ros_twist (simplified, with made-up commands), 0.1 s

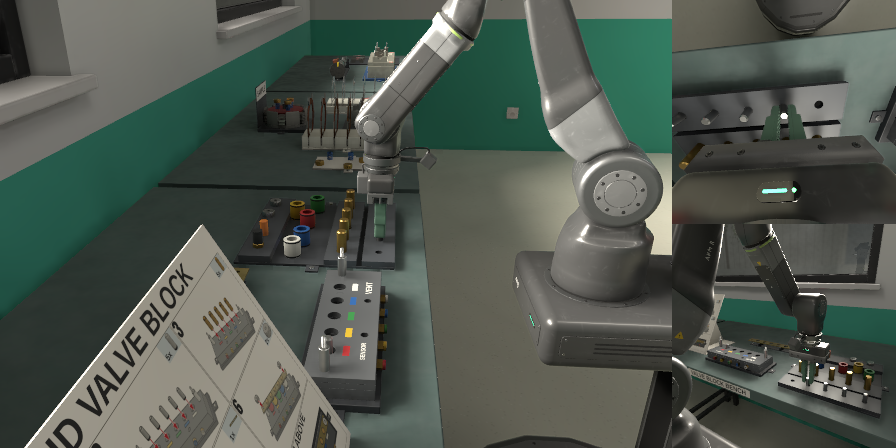R 429 -134 860, 0 0 -100, 1 100 0, 11. Base. Camera 413 902 1316, 9 -91 -40, -100 -9 -1

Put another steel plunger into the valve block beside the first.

twist: {linear: {x: 0.003, y: 0.001, z: -0.001}, angular: {x: 0.00, y: 0.00, z: 0.00}}
gripper: {position: 0.000}
cmd_vel: {linear: {x: 0.000, y: 0.000}, angular: {z: 0.00}}
